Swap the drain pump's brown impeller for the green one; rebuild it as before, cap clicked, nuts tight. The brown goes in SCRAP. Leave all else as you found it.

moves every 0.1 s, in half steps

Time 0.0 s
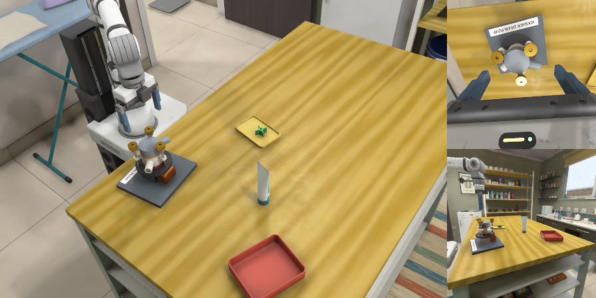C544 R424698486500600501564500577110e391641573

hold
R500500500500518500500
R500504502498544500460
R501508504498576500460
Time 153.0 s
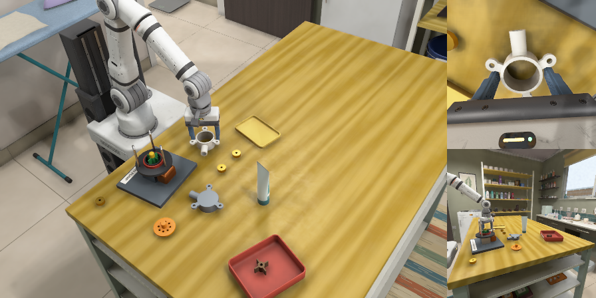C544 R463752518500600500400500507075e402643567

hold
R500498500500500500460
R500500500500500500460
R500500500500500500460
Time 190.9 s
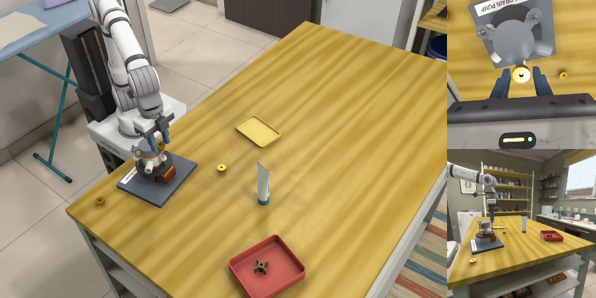C544 R435716476500600500557500582037e397643560

R500500500500370502500
R500500502500370502500
R498500500500370500500
R500500500500370500500
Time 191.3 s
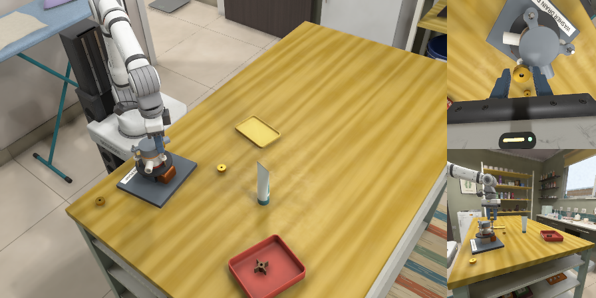C544 R435716476500600500472500596037e397643560

R500500500500370500500
R500500500500370502500
R500500500498370501500
R500500500498368500500
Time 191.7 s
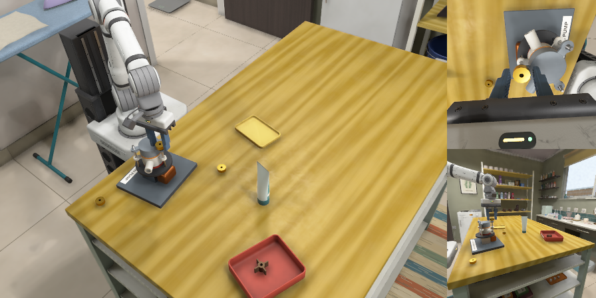C544 R435716476500600500407500538037e397643560

R500500500500376500463
R500498500500420500500
R500500500500466500500
hold
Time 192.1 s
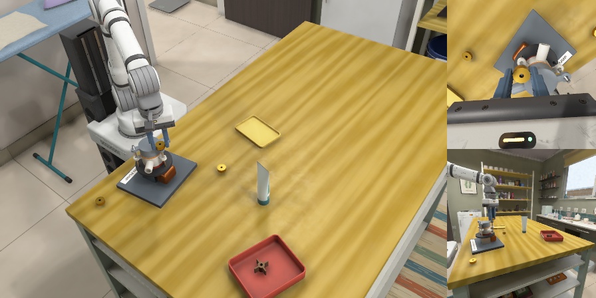C544 R435716476500600500402500480029e397643560

hold
hold
hold
hold
R500500500500548500500
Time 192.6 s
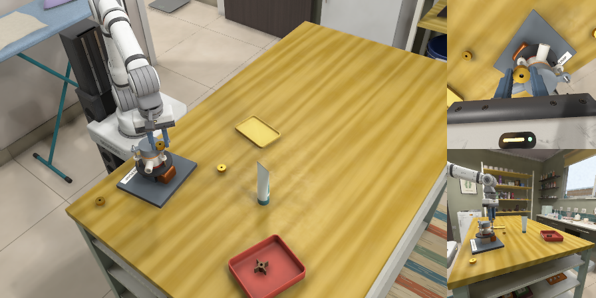C544 R435716476500600500402500481028e397643560

R500500500500596500500
R500500500500626500500
R500500500500628498500
R502500500500630498500
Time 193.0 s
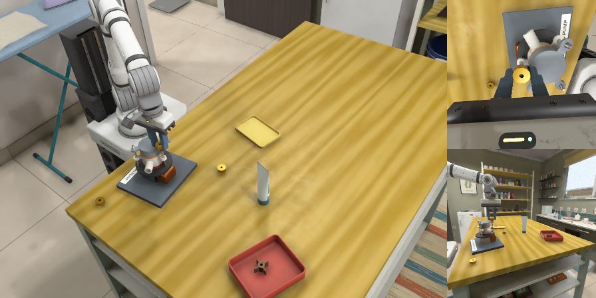C544 R434716476499600500421500561028e397643560

R502500500500630498500
R502500500500632498500
R502500500500632498500
R502500500499630498500
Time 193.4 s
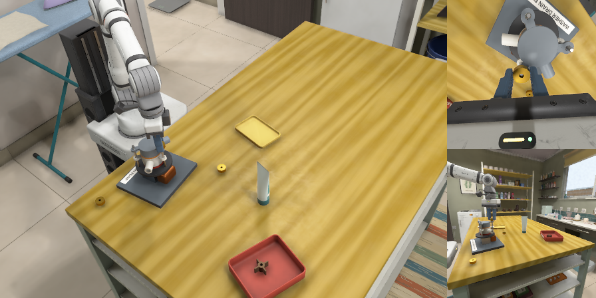C544 R434716476499600500499500600028e397643560

R502500500499630498500
R502500500499630498500
R502498499499632498500
R502498499499630498500
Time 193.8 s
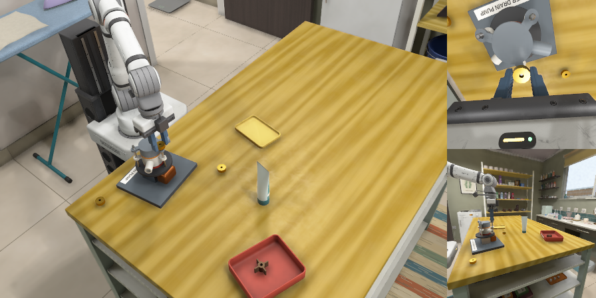C544 R434716476499600501578500563028e397643559

R500498498499630498500
R500498498499630498500
R500498498499632498500
R500498498499632498500
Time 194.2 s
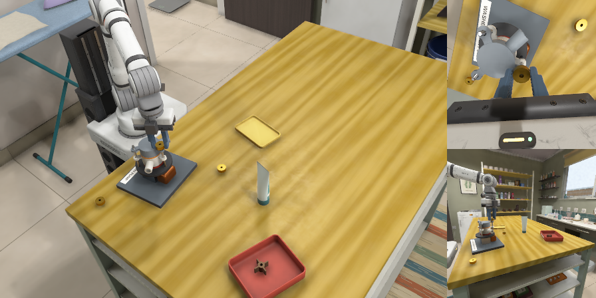C544 R435716476499600501598501478028e397643559

R500498498498630500500
R500498498498630500500
R500498498498630500500
R500498498498632500500
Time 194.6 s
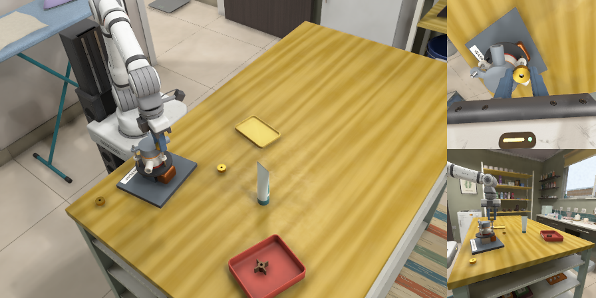C544 R435716476500600501544501410028e397643559

R498498500498632500500
R498498500498630500500
R498498500498630500500
R498498500498630500500
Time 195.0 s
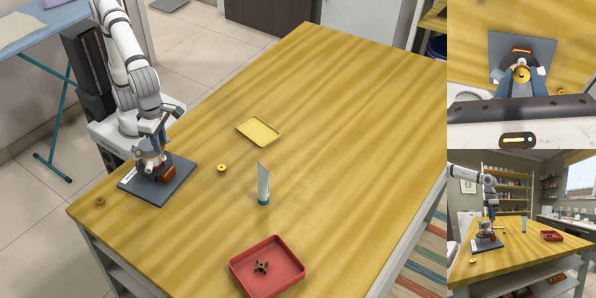C544 R435716476500600501457501410028e397643559

R500498500498622500500
R500498500498582500500
hold
hold
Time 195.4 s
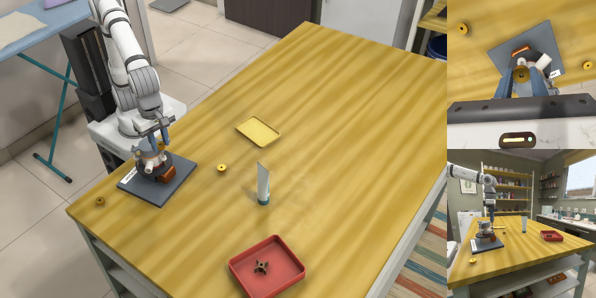C544 R435716476500600500421500439028e397643560

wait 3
R500496502
hold
hold
R500496502500500500510
R500496502500500500509
hold
hold
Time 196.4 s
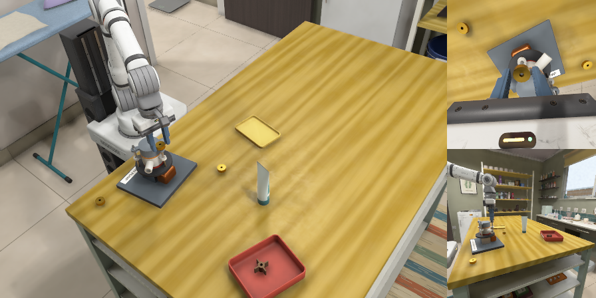C544 R435716476500600500421500439037e397643560

hold
hold
R500500500500474502500
R500502500500428502500
R500502500500390500500
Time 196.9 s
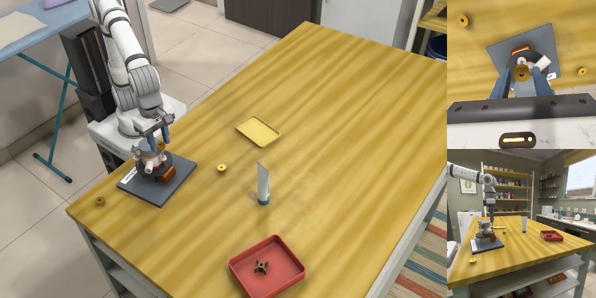C544 R435716476499600500435500424037e397643560

R500500500500374500500
R500500500500372500500
R500500500498370500500
R500500500500370500500
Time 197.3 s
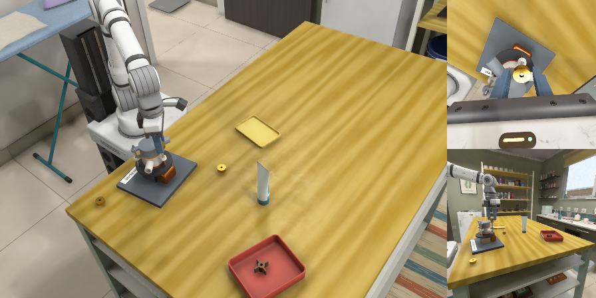C544 R435716476500600500517500401037e397643560

R500498500500370502500
R500500500500370502500
R500500500500368502500
R500500500500368500500
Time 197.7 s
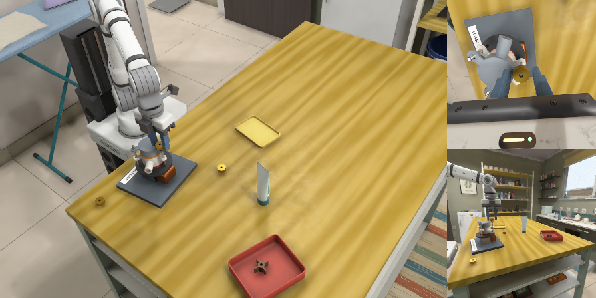C544 R435716476500600500588500452037e397643560

R500498500500370500500
R500500500500370500500
R500500500500370502500
R500500500500370502500
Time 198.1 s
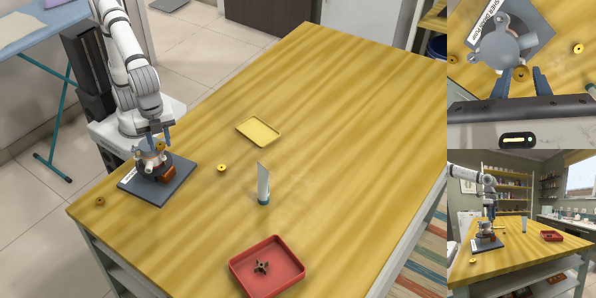C544 R435716476500600500592500539037e397643560

R500500500500370502500
R500500500500370500500
R500500500500368500500
R500500500500368502500
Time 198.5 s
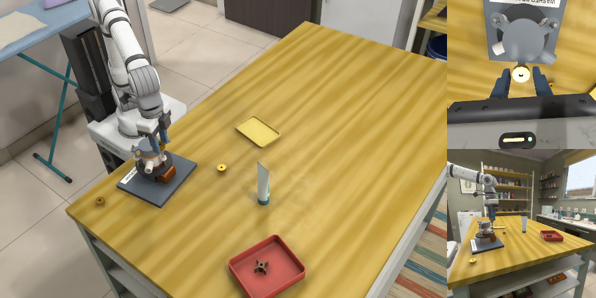C544 R435716476500600500527500596037e397643560

R500498500500370502500
R500498502500370500500
R500500500500370500500
R498500500498370500500
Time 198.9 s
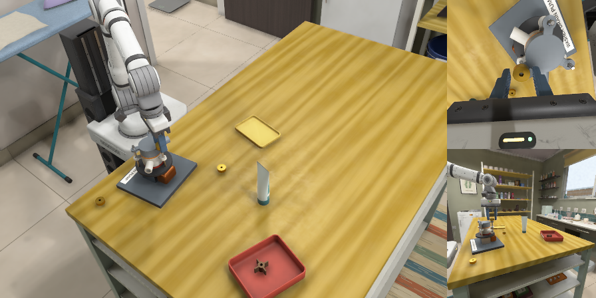C544 R435716476500600500442500581037e397643560

R500500500498370501500
R500500500500370502500
R500500500500368502500
R500500500500396500463
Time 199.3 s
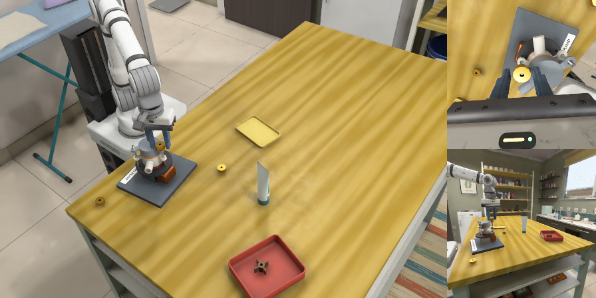C544 R435716476499600500400499505037e397643560

R500498502500444500500
hold
hold
hold
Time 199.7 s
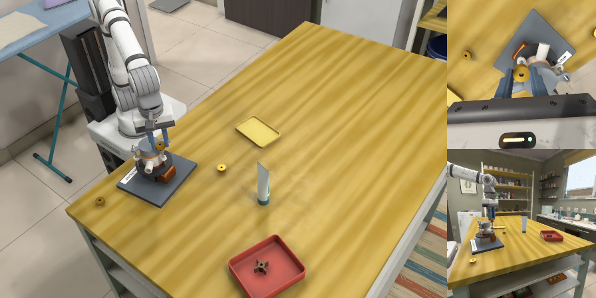C544 R435716476500600500402500480027e397643560

hold
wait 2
R500500498500548500500
R500500498500596498500
R500500498500626498500
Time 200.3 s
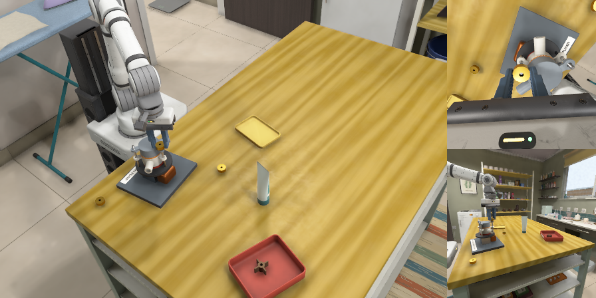C544 R435716476500600500402500521027e397643560

R500500498500630498500
R500500498499632498500
R500500500498630500500
R500500500500630500500
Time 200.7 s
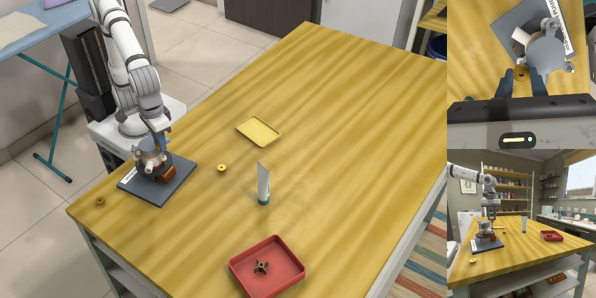C544 R435716476499600500455500589027e397643560

R500500500500630498500
R500500500499632498500
R500500500500632498500
R500500500500630500500
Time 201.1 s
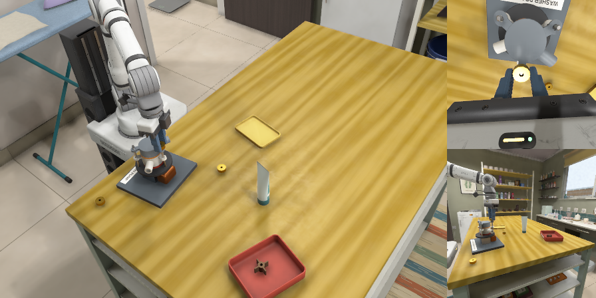C544 R435716476500600500543500590027e397643560

R500500502500630500500
R500498502500630498500
R500498502500630498500
R500498502500630498500
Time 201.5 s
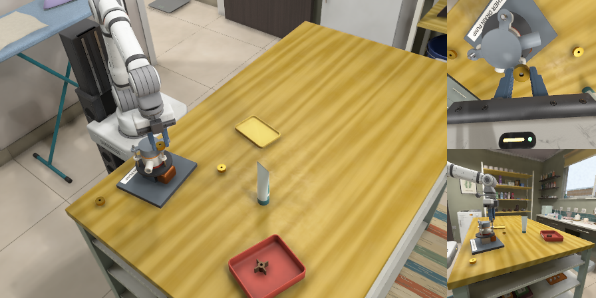C544 R435716476499600499597501523027e397643560

R500498502500632498500
R501498502500632498500
R501498502500630498500
R501498502500630498500
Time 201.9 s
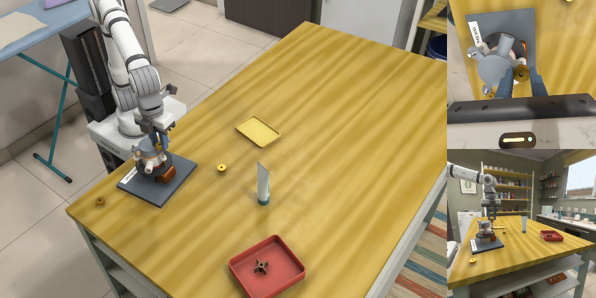C544 R435716476499600500579501438026e397643560

R502498500500630498500
R502498500500630498500
R502498500499630498500
R502498500499632498500
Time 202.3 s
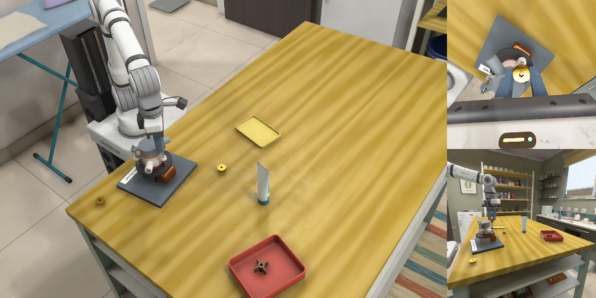C544 R435716476499600500501500400026e397643560

R502498500499632498500
R502498500499630498500
R502498500500622498500
R502498500500580498500
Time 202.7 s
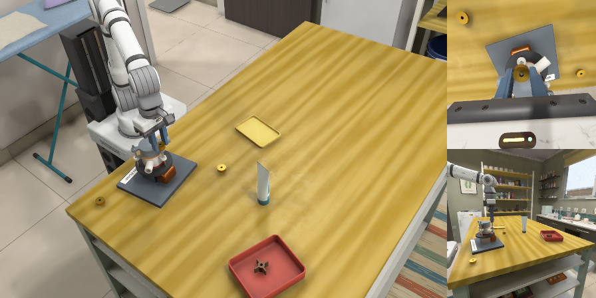C544 R435716476499600500425500434026e397643560

R502498500500534498500
hold
hold
R502498500500500498511
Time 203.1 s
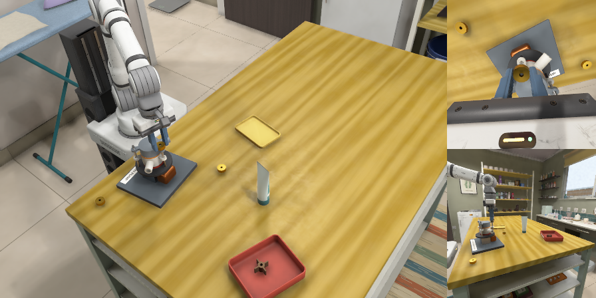C544 R435716476499600500421499439026e397643560

hold
hold
hold
R498500500500494500500
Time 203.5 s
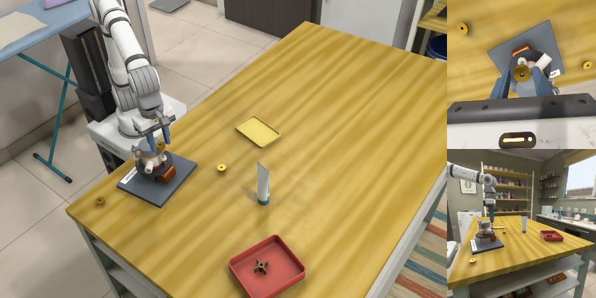C544 R435716476500600500421500439037e397643560

R498500500500466500500
R500500500500440500463
R500500500500450500500
R500500500500476500500
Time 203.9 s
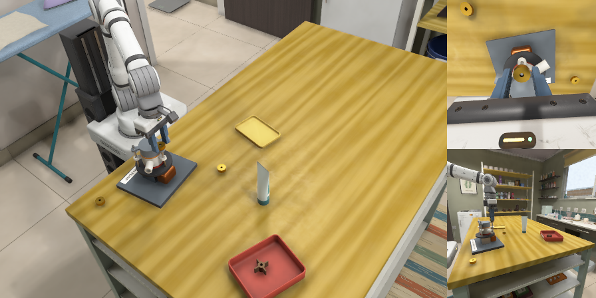C544 R435716476500600500442500418030e397643560

hold
R500500502
hold
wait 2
R500500502500536500500
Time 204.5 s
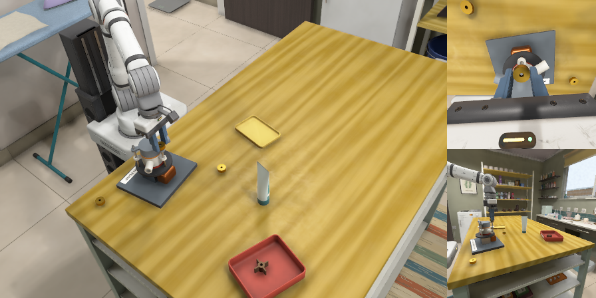C544 R435716476500600500443500418028e397643560

R500500502500564500500
R500500502500554500500
R500500502500524500500
hold
